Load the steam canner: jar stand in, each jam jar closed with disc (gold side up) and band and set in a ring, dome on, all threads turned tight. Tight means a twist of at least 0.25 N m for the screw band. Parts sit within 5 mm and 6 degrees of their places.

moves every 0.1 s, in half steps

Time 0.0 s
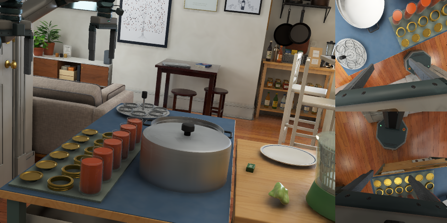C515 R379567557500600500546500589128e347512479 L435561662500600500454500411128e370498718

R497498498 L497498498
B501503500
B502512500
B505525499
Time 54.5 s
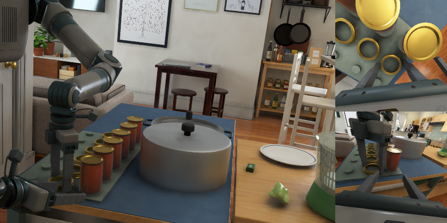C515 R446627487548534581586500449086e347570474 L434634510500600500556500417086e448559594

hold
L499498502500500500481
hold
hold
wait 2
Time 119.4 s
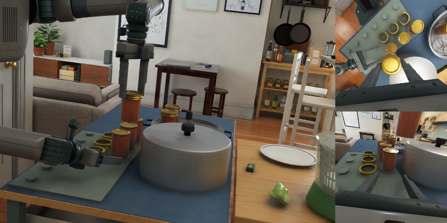C515 R462627555548535581586500449085e349580483 L478575567500600499560500580073e479495653

R475498504 L600464632500384500500e495488616
R485498503 L602472633502384501500e490492611
L602480633502386501500e488502603
L602488633502386501500e485504597
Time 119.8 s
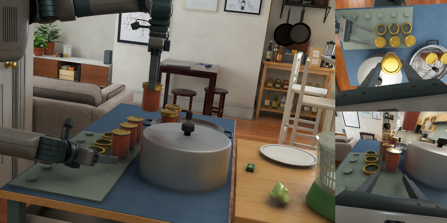C515 R459627556548535580586500449085e347580482 L495570589499600499500501600073e477494672

L602496633501384498500e483506587
L602502633501384498500e483510580
L602510633501384498500e484514569
L601518630500386500500
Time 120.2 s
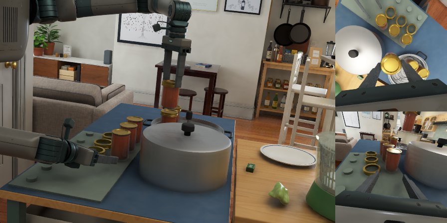C515 R459627556548535581586500449085e347580482 L512571610500600499440500580073e474495687

L594534623502388501500
L584544611503396499500
L564546586503416499500
L543538558501438498500
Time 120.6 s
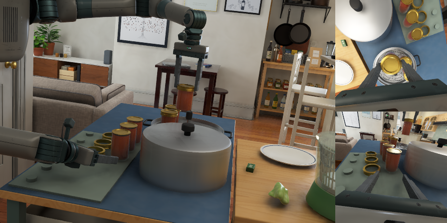C515 R459627556548535581586500449085e347580482 L526578628499600500406499533073e472500694

L520522530501464498500e500508500
L507508513
hold
hold
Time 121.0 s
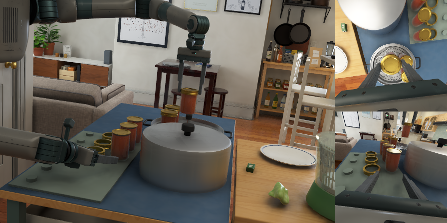C515 R459627556548535581586500449085e347580482 L529581632500600500402500518073e472501695

hold
hold
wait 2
R497498498 L495492497
hold
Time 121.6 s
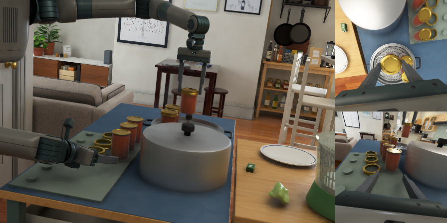C515 R459627556548535581586500449085e347580482 L529581632500600500402500518073e472501695

hold
hold
hold
L496508500
L497526498
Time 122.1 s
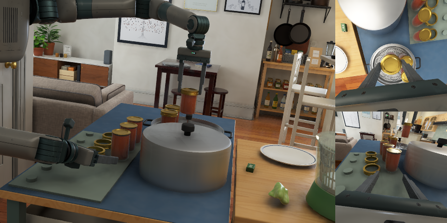C515 R459627556548535581586500449085e347580482 L529582632500600500402500518073e472501695

L495558497
L495582497
L495600497e512540479
L497604498e510542478
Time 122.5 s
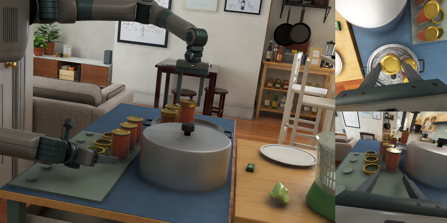C515 R459628555548535581586500449085e347580482 L529593632500600500402500518073e473506694

L497594498e512542475
L496576500e511538476
L496550500e508528482
L496528500e505518487
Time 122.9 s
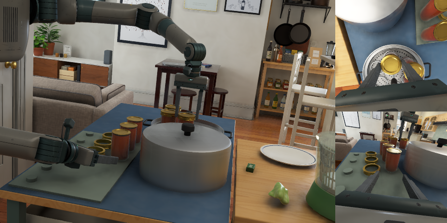C515 R459627555548535581586500449085e347580482 L529608632500600500402500518073e474511691

Le503510490
L496502500500500500513
hold
hold
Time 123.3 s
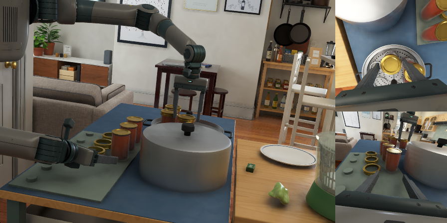C515 R459627556548535581586500449085e347580482 L529609631500600500402500518086e475512691

hold
hold
hold
hold
L495480497
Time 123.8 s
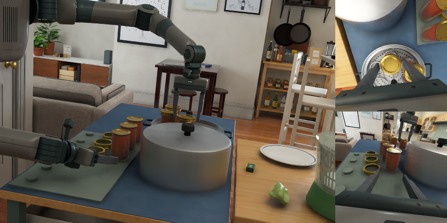C515 R459628556548535581586500449085e347580482 L529610632500600500402500518086e475513691

L490460494498498499500
L473430483498490499500e495464509
L449410469500478500500e493458512
L416410449500454500500e495450504
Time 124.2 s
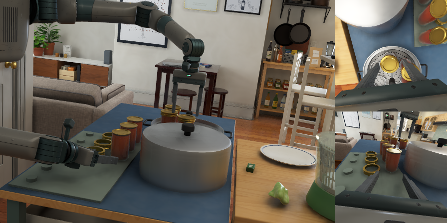C515 R459628556548535581586500449085e347580482 L526601629500600499401500514086e474508693

R497496498 L390424434502432501500
L377446424502414501500
L370460420502404501500
L370474418501400503500
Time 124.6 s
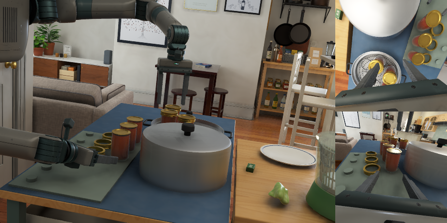C515 R459627555548535581586500449085e347580482 L509591618501600500404501473086e473502693

L370482418499398502500e512478458
L369488419499398502500e514476446
L367494419499398502500
L367500419499398502500
